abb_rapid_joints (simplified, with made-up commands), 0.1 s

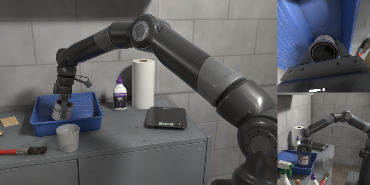R joints 52 59 18 54 -9 63 -53, 628 -528 68, 15 3 -99, -23 97 0, 73. Camera 356 489 472, -3 -95 -30, -100 4 0
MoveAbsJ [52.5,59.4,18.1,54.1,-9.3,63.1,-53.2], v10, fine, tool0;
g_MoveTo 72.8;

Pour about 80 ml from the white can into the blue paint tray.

MoveAbsJ [53.5,59.0,18.9,56.2,-8.5,60.0,-54.0], v100, fine, tool0;
g_MoveTo 67.0;
